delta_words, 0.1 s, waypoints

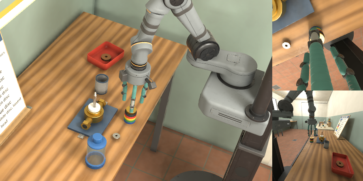R 138 1288 1358, 0 100 0, 9 0 100, 68. Camera 1394, 8 67 74, 99 -12 0

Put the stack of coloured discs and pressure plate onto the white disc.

R down 10
